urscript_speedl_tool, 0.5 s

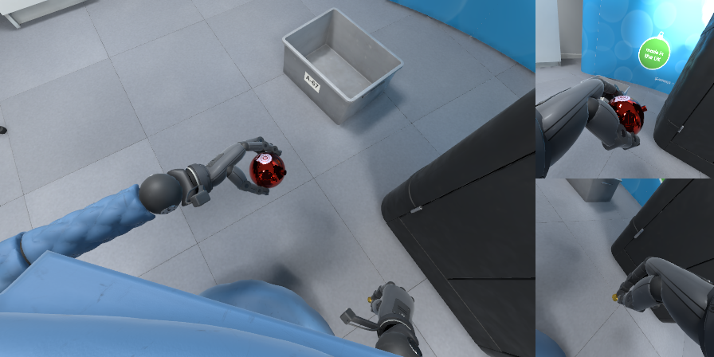R 267 715 -49, -1 99 -11, 65 9 76, 0, tips 17 43 123, 24 52 125, 6 45 63, -14 43 56. L -1 533 219, 80 59 -10, -24 15 -96, 71, tips 17 -7 123, 28 -93 125, 6 -95 124, -16 -89 121. Head 15 69. Camera 969, 0 93 36, 100 0 0

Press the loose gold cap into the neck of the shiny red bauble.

speedl(in_tool([0.137, -0.009, -0.096, -0.11, -0.03, -0.70]), a=5) # right
rq_move(255) # right
set_thumb([0.000, 0.000, 0.000]) # right
set_index([0.000, 0.000, 0.000]) # right
set_middle([0.000, 0.000, 0.000]) # right
set_ring([0.000, 0.000, 0.000]) # right
speedl(in_tool([0.000, 0.000, 0.000, 0.00, 0.00, 0.00]), a=5) # left
rq_move(106) # left
set_thumb([0.000, 0.000, 0.000]) # left
set_index([0.000, 0.000, -0.002]) # left
set_middle([0.000, 0.000, -0.002]) # left
set_ring([0.000, 0.000, 0.000]) # left
set_head([0.00, 0.00])
